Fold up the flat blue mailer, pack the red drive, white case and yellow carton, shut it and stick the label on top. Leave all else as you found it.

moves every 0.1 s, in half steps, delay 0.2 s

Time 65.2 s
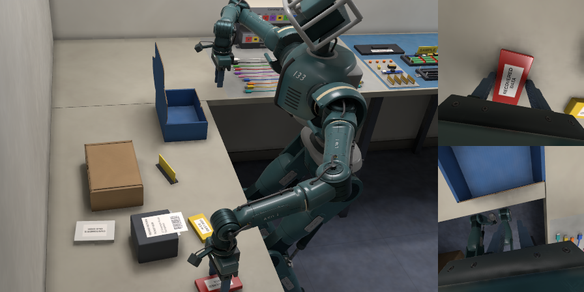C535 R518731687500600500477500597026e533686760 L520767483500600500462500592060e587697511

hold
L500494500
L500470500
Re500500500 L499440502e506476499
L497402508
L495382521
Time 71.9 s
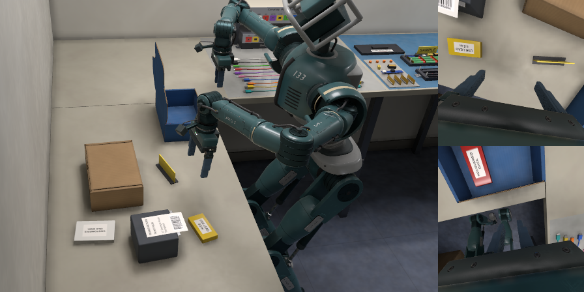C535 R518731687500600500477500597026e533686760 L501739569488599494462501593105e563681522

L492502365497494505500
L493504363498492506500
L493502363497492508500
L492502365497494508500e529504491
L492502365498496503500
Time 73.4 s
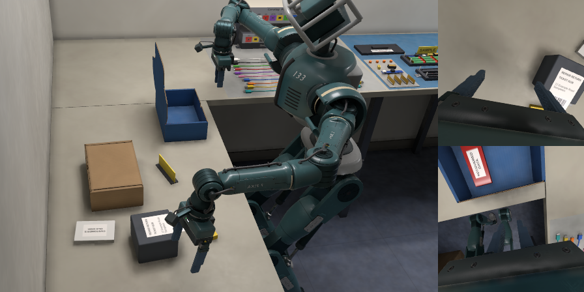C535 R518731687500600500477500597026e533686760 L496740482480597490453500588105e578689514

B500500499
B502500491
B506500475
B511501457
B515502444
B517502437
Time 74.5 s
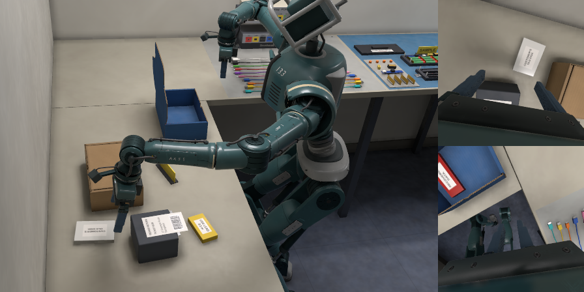C535 R523731707500600500505500600026e555686772 L445740517478597495480500598105e536689523

hold
hold
hold
hold
hold
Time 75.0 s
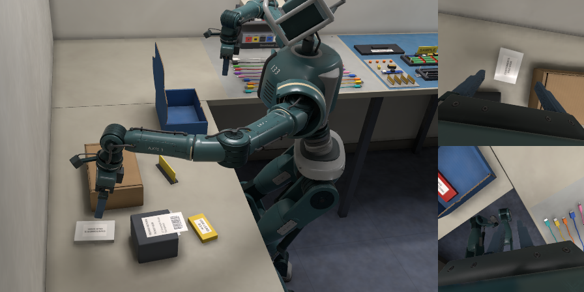C535 R525731711500600500512500599026e563686775 L435740526478597497486500599105e522689528

L493542495500502500492
L489582492500504500500
L485606490
L485600490500502500500
L489578492
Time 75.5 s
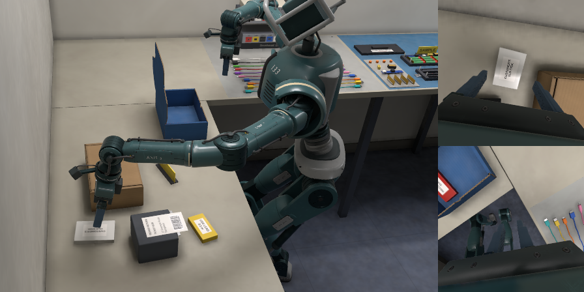C535 R525731711500600500512500599026e563686775 L433752525478597497487500599097e521692529

L492550494500502500476
L495522497
L498506499
hold
hold
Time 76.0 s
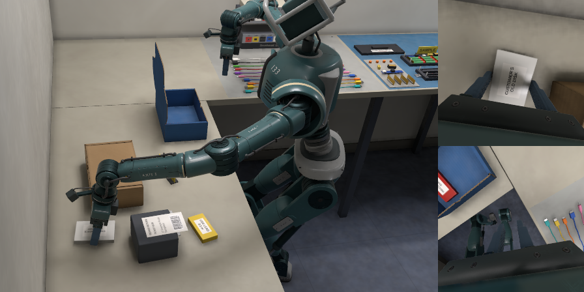C535 R525731711500600500512500599026e563686775 L431767523478598498489500599078e517700533

hold
L500496500
L500474500
L502444501e507470490
L502410504e509454491
L505390513500502500500
L517402546500506500500
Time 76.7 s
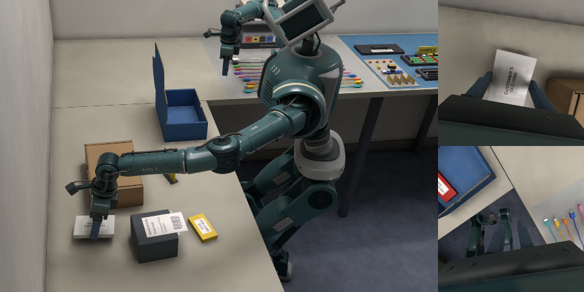C535 R524732711500600500512500599026e563686775 L431759523478597497489500599077e518697532

L530434579500508500500
L537466604500510500500
L540488614501510498500
L544500619501510498500e506494495
L543502620500510500500e503490500
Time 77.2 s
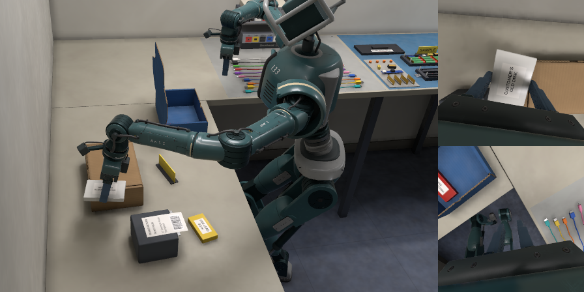C535 R525731711500600500512500599026e563686775 L438740541477597498495500600077e523689527

L543500620500512500500
L544500619501510498500
L544500621503510500500
L544502619503510500500e472490527
L542500617e467484533
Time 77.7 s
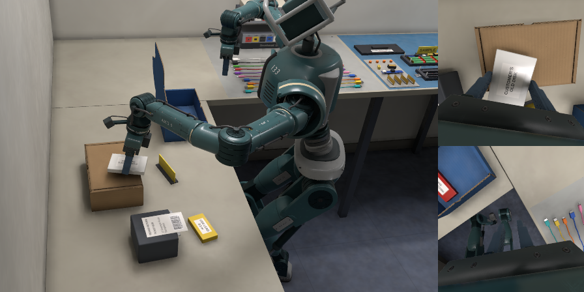C535 R525731711500600500512500599026e563686775 L450740573478597500504501600077e523687528

L540500611500504500500
L529500581
L516500543
L507500517
hold
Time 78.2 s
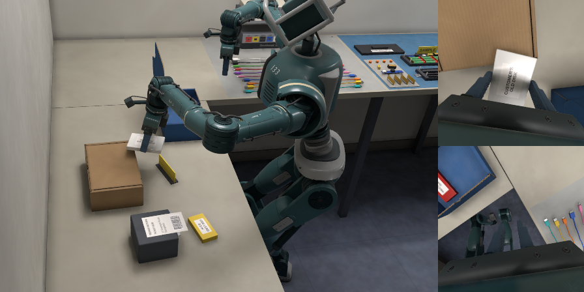C535 R524731711500600500512500599026e563686775 L459740600477597502509500600077e514684536

hold
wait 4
L500498497
hold
L500498500
hold
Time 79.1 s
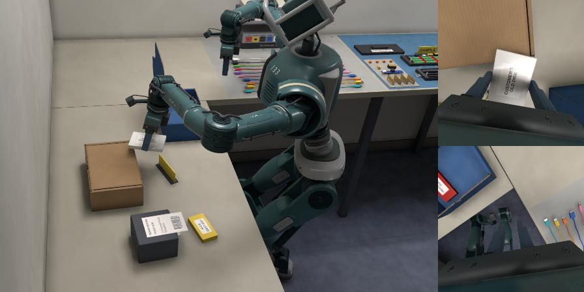C535 R524731711500600500512500599026e563686775 L460740601478597502509500600077e514684537

hold
B499499502
B496494507
B492487514
B487481521
B483475527
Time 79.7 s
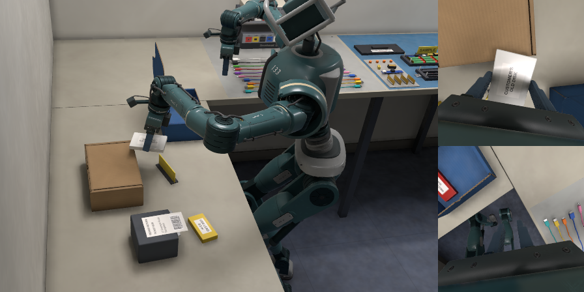C535 R525731712500600500510500599026e563686775 L462740601478597502508500600077e515684537

B480470532
B479467536
B478465539
B477464540
B477465539
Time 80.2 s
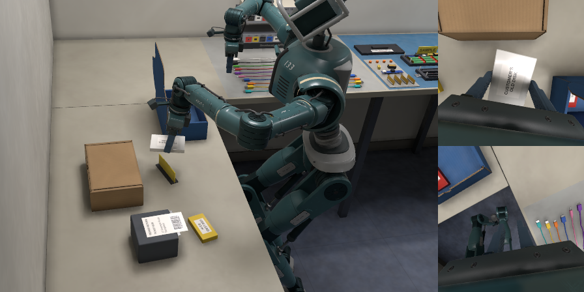C535 R528731718500600500499500600026e559686784 L479740600477597499496500600077e537684543

B479467537
B481470533
B483474529
B487480522
B490485516
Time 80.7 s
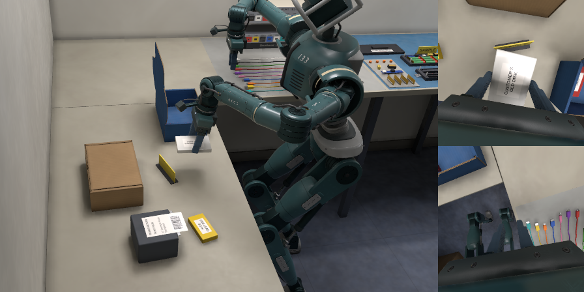C535 R532731726500600500485500599026e553686796 L498740602478597496483500598077e565684554

B495492509
hold
hold
hold
hold
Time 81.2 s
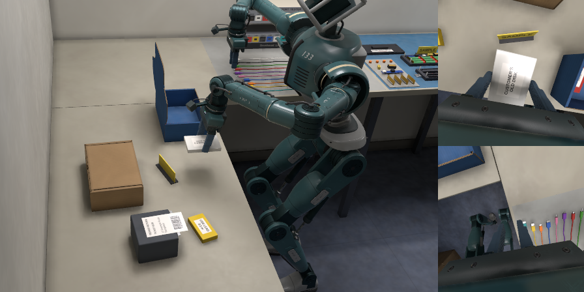C535 R532731728500600500481500598026e550686800 L504740603478597495478500598077e575684559

hold
hold
L488500538
L474500579
L463498608
L460498621e419486578
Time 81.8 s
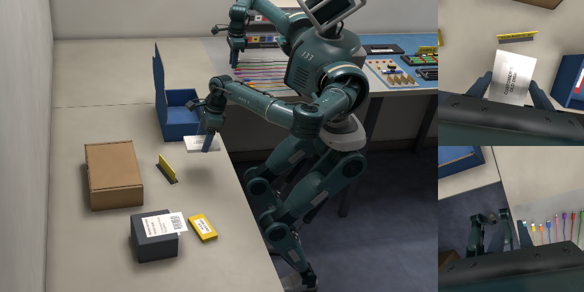C535 R532731728500600500481500598026e550686800 L503740606478597496479500598077e573684560

L459500628
L457500631
L458500629
L457498631499500502500e441500615
L458498629e451496627
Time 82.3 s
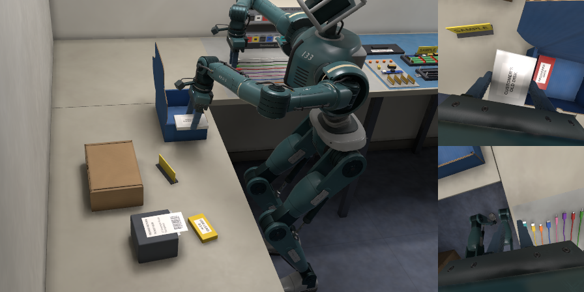C535 R532731728500600500481500598026e550686800 L493740638479598495478500598077e551682582

L457500631e462506632
L456502630e472512641
L460506621e487516637
L474510579500500503500
L488512535
